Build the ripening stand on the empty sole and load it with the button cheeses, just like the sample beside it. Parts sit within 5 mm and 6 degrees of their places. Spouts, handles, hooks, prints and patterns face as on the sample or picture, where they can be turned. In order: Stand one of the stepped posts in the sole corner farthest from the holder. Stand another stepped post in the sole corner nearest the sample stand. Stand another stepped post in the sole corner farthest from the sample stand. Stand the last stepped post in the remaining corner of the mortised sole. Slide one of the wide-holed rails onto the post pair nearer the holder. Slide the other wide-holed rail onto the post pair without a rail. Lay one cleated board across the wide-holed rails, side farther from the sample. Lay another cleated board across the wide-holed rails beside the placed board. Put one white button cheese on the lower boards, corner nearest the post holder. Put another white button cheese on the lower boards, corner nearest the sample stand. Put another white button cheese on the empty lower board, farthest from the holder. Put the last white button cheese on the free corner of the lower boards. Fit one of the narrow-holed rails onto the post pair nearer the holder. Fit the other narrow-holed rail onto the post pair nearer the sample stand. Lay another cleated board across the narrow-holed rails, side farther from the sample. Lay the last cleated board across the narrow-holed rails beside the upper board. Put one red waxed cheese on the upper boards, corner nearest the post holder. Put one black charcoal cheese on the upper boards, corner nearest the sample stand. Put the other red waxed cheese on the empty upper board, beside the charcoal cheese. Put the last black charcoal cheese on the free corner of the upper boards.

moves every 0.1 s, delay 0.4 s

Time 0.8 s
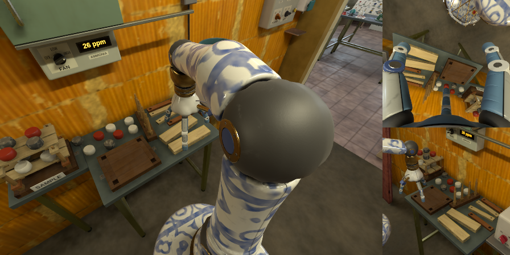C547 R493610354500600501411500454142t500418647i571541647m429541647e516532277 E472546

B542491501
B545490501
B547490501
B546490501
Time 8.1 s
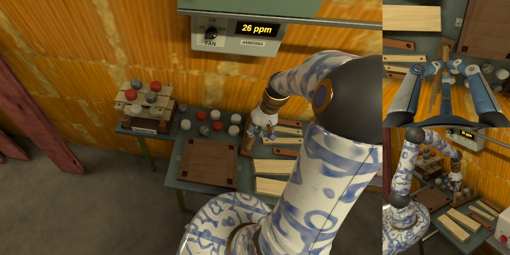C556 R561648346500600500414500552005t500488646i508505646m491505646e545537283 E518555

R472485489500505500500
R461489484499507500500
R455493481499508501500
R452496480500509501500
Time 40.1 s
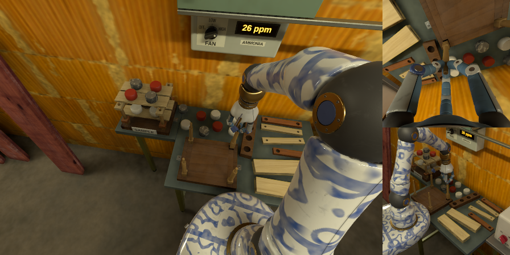C556 R543641348504600506452497588004t500488647i509505647m493504647e541534277 E518555

R500504502
R500503500
R500503499
R500505500
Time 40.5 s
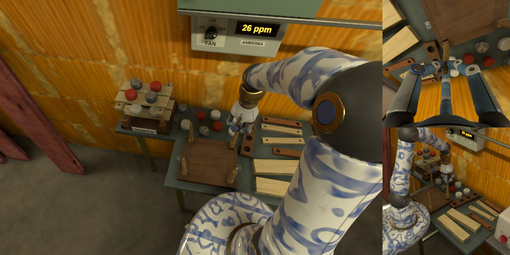C556 R544641348503600505453498588005t500488647i509505647m493504647e541534278 E518555

R500505500
R500505500
Rt500508496i493493495m507495496
Rt500509495i492493494m508495495
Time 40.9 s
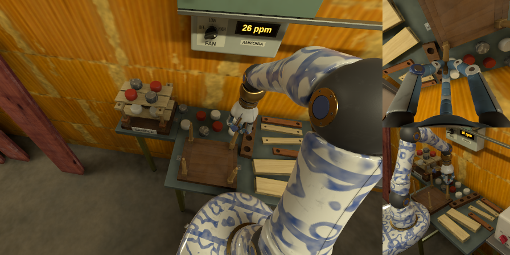C556 R544643348502600503453498588005t500488647i509505647m493504647e541535279 E518555

Rt500510495i491492494m509494494
hold
R500504499t500511495i489491493m511493494
R500508499t500514493i486490491m513492492
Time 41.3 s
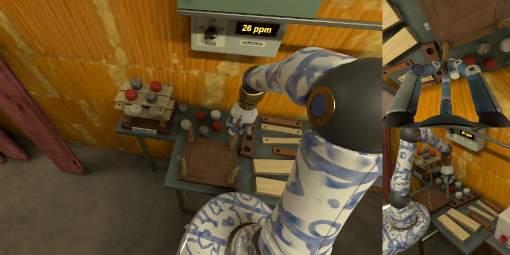C556 R544644349502600503453498588004t500487647i508505646m493504646e541535280 E518555

R500513499i486489490m514491491
R500517500
R501519500t500513493i485491490m516492489
R501519499
R501517499
R500514499
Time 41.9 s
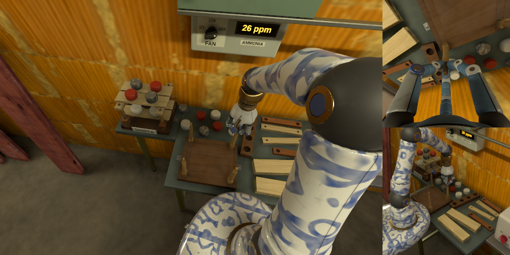C555 R543645349502600503453498588004t500488646i508505646m493503646e541536281 E518555

R500512499
R500507499
R500503499
R500501499
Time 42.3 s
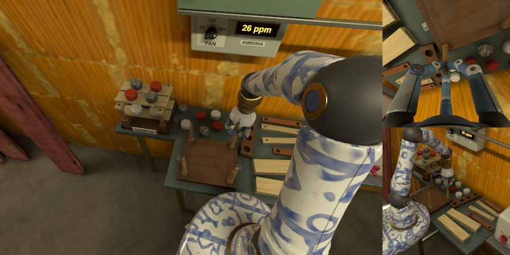C555 R544649349502600504453498588004t500488646i509506645m493504645e542537283 E518555

hold
R500501500
hold
hold
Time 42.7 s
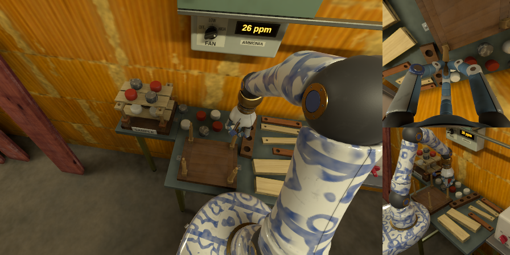C556 R544649349502600503453498588004t500489646i509506645m493504645e542536283 E518555

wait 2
Rt500506497i492495496m508495496
R500502500t500501500i499500500m501500500
R500501500t500499500i501500500m499500500
Rt500498500i502501500m498501500
R500500500i502501500
R500497500t500497500i503501500m498501500
R500488500t500491500i508504500m490506500
R500478500500501500500t500486500i513506500m485508500
R503473499500502500500t500483501i516508501m482510501
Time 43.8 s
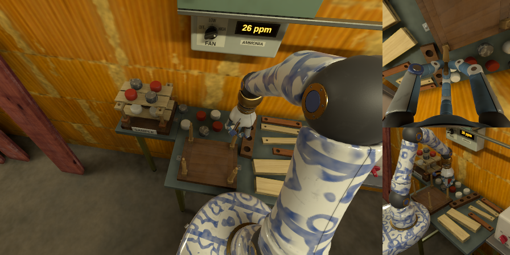C556 R544649348502600503453498588008t500486646i510507646m492505646e541536283 E518555

R507473499500504500500t500483500i516509501m483509501
R515480499500509500500t500490500
R522488498499514500500t500495500
R527497497499517500500
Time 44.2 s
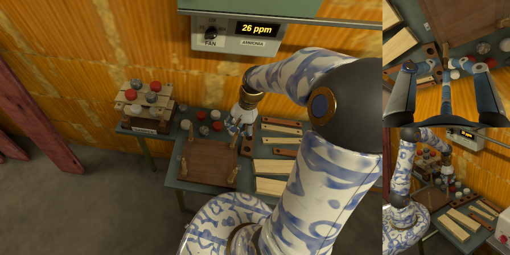C556 R544644348502600503454498589025t500478646i517511646m484510646e541535280 E518555

R529501497500519500500m499501500
R529504496500519500500
R530506496499519500500
R530507497499519500500
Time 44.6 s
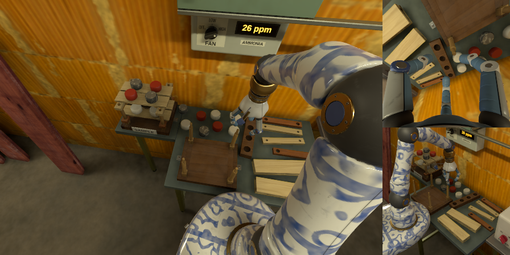C556 R551635347502600502468499595060t500462647i533519647m467519647e543533275 E518555

R530508497500519500500
R530510496500519500500
R529511496500519500500e504505511
R530512497500519500500
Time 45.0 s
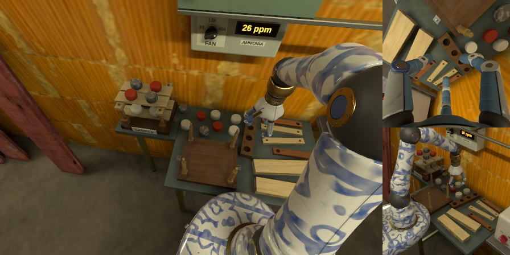C556 R562637346502600501493499600061t500462647i533519647m467519647e545534276 E518555

R529513496500519500500
R530513496500519500500
R530514496500519500500
R530515497500519500500
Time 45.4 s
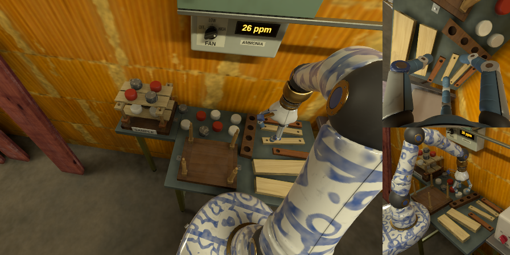C556 R575641344502600500521499598061t500462647i533519647m467519647e548536280 E518555

R529517497500519500500
R529518496500519500500
R529519496501519500500
R530520496501519500500
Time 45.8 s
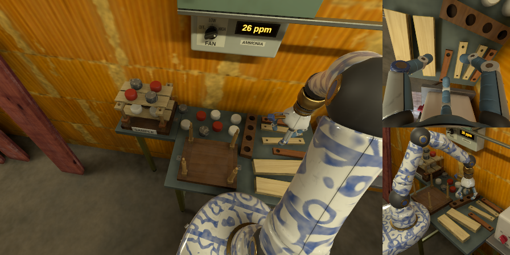C556 R589647342501600499551500586061t500462647i533519647m467519647e552539286 E518555

R530522496500518500500
R529525496500518500500
R529528496501519499500
R528533496501518499500
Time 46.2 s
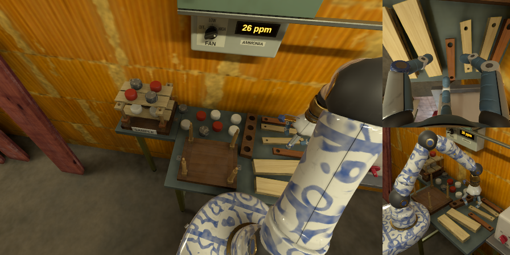C556 R600654341500600499571500571061t500462647i533519647m467519647e557543292 E518555

R524536497500516500500
R516530498500510500500
R507521499501505499500
R502511499
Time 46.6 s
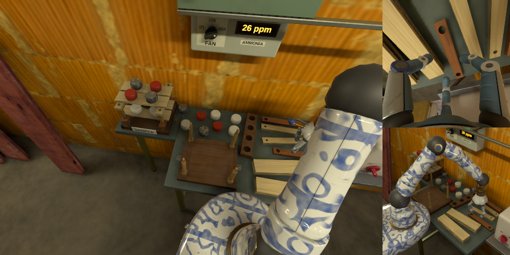C556 R614667339500600500589500546061t500462647i533519647m467519647e565551299 E518555

R500505500500500500500
hold
R500500500
hold
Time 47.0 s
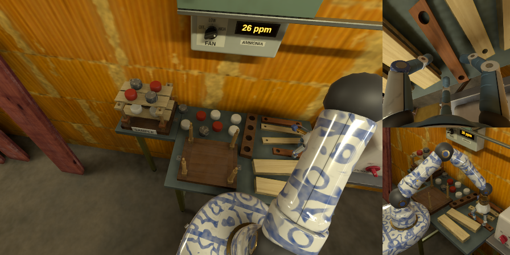C556 R620678338500600500594500533061t500462647i533519647m467519647e572559305 E518555

hold
hold
R500505501
R500511502
R500513502500499500500
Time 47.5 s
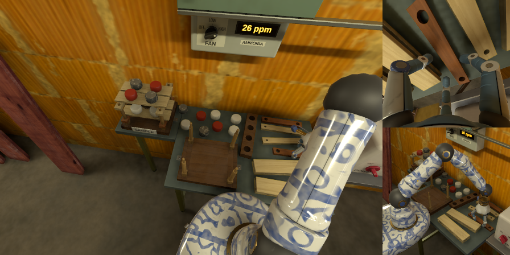C556 R620679338500600500594500534061t500462647i533519647m467519647e572560305 E518555

R500510500
R500505500
hold
hold
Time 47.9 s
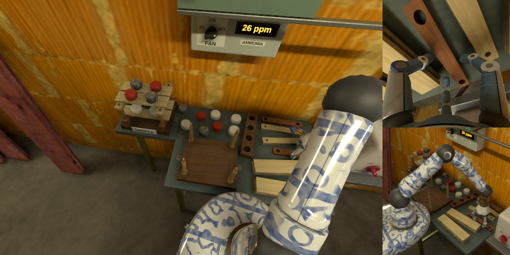C556 R620682339500600500594500534061t500462647i533519647m467519647e573562306 E518555

R500500499
Rt500503500i498498500m503498500
Rt500509500i493495500m508495500
Rt500512500i490494500m511494500
Rt500505500i495497500m504498500
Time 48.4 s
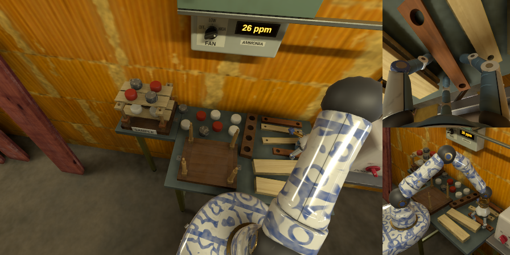C556 R620684339500600500594500535061t500462647i533519647m467519647e574563307 E518555

Rt500505498i494497498m506496498
Rt500505498i492496497m507496497
R500498500
R500490500t500504499i492495497m506499498
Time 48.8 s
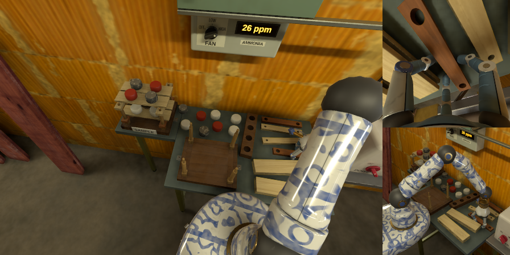C556 R620684339500600500594500535046t500470647i528516647m473515647e574563307 E518555

R499480500m505501499
R492469499500496500500
R483462499500490500500i493494497m505502499
R475462498500485500500
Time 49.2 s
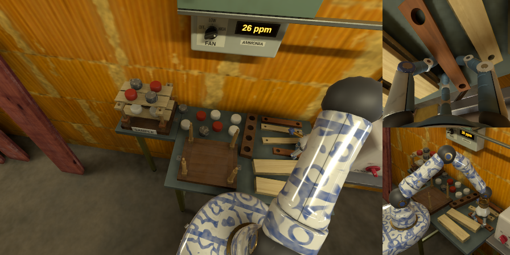C556 R620684339500600500594500535038t500474646i526515646m477511645e574563307 E518555

R469466497500482500500
R467471497500481500500i492496498m504498499
R465473497500480500500
R465476496499480501500
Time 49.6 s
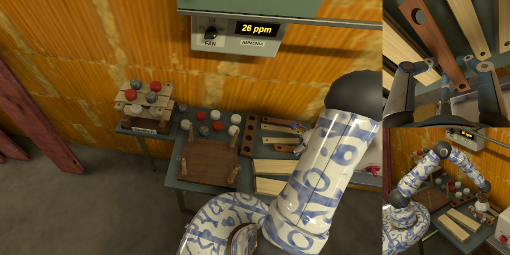C556 R617672338500600500591500541038t500474646i526515646m478511645e569555302 E518555

R466478496499480501500
R466480497499480501500t500503499i492495497m504501499
R466480497500480500500
R466481496500480500500
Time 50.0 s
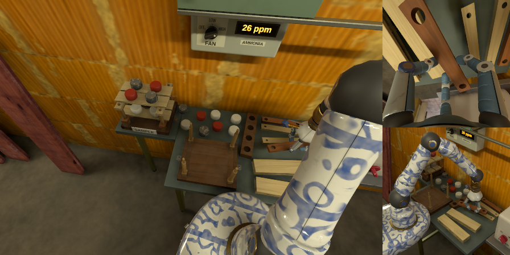C556 R603659337501600501577499564037t500474646i527515647m478510645e559544292 E518555

R466482496499481501500
R466483496499481501500m505502499
R466484497500480501500
R466485496500480501500
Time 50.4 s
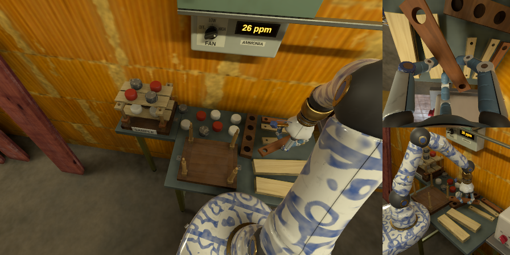C556 R588650336501600501554499584037t500475646i526515647m479510645e552537283 E518555

R466486497500480500500
R466488496499480500500
R466488496499481501500
R466490496500481501500
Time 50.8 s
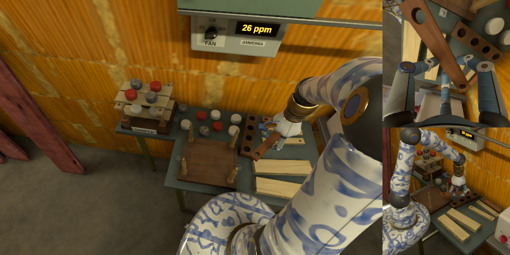C556 R574643334500600500528499596037t500475645i526515647m479510645e547533273 E518555

R467492497500481501500
R468496497500481500500
R472500497500483500500
R481505497500489501500
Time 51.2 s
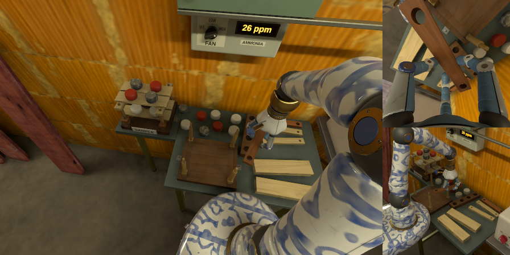C556 R559637333501600500498500600037t500475645i527515647m479510645e544531266 E518555

R490509499500495501500
R496508500500498501500i492494497m505502499
hold
hold
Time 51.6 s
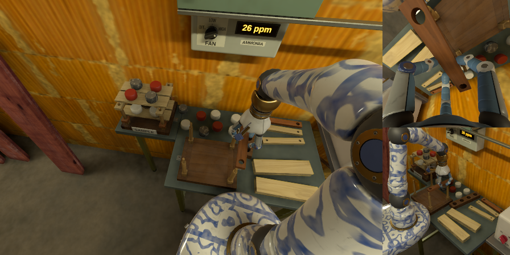C556 R545636331501600501471500596037t500475645i527515647m479510645e542530262 E518555

Ri491496497m503499499
hold
R500500500
hold
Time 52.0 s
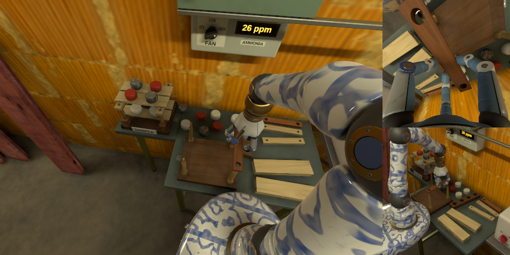C556 R542639331500600500466500594037t500475645i527515647m479511645e541530264 E518555

hold
R501504498498500500500
R501508496498501501500i493495498m504502499
R501516498
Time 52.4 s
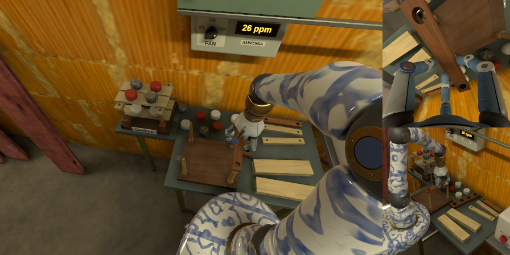C556 R543638331500600501466499594037t500475645i526515647m479510645e541530264 E518555

R501521499
R501516503
R501507506
R501502504
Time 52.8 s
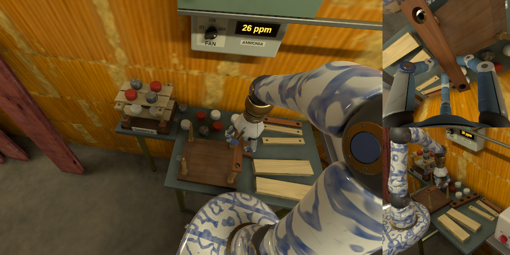C556 R543640330499600499467501594036t500475645i526515647m479510645e541531265 E518555

hold
R499498498
R499497496
R499501496
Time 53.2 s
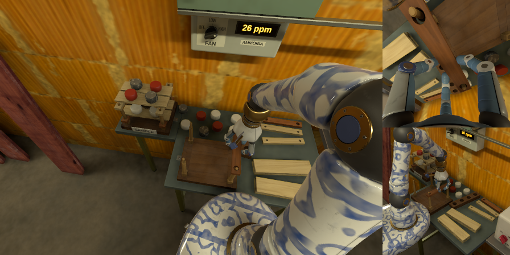C556 R543647331499600499467501594037t500475645i527515647m479510645e541532270 E518555

R500505498
R500506500
R500506500
R500505500
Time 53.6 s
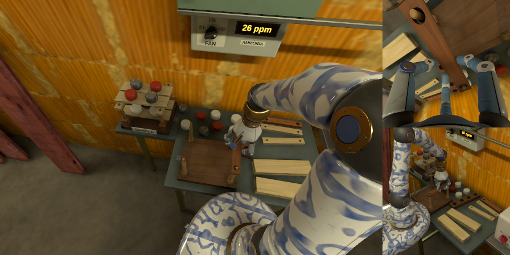C556 R543646331499600499467501594036t500475645i527515647m479510645e541532270 E518555

R500504500
hold
hold
hold
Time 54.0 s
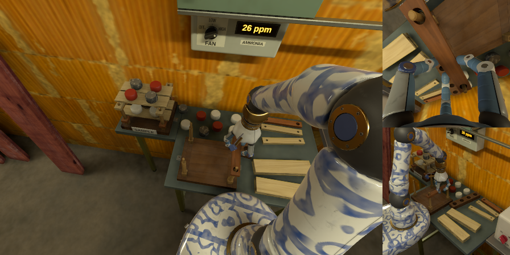C556 R543649331499600499467501594036t500475645i527515647m480510645e541532271 E518555

R501508500498499501500i492494497
R501518501496499501500
R501527501497499501500
R500532500
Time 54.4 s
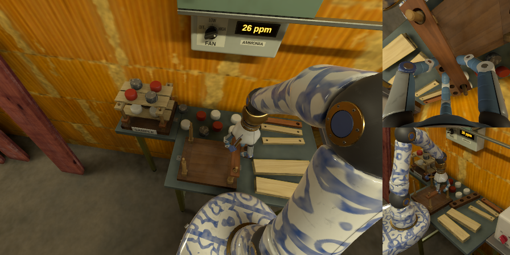C556 R543650331499600499467501594036t500475645i527515647m480510645e541532272 E518555

R500534499e497512527
R501532500
R501523500
R501514499
